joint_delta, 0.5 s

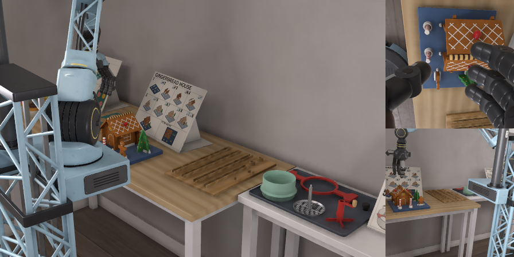R joints -47 36 17 91 -21 52 68, 470 614 270, 13 1 -99, 99 9 13, 45, tips 0 -35 176, 30 33 178, 0 33 178, -30 33 178. Torso joints 577. Camera -540 -1314 908, 58 73 -35, 79 -62 1

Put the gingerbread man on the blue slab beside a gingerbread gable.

R490513499472500515503501t500500500i500500500m500500500r500500500
